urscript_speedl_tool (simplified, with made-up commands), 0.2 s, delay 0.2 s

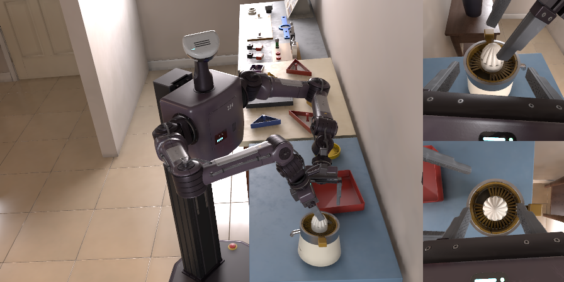R 224 1146 1294, 42 91 2, 4 0 -100, 76. L 244 1166 1358, -19 49 -85, -97 0 22, 110. Base. Camera 1348, -6 54 84, 99 11 0

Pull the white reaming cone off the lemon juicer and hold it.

right: speedl(in_tool([-0.042, -0.001, 0.096, 0.00, 0.00, 0.00]), a=5)
right: rq_move(79)
left: speedl(in_tool([-0.025, -0.002, 0.083, 0.00, 0.00, 0.00]), a=5)
left: rq_move(0)
set_base([0.000, 0.000, 0.00])
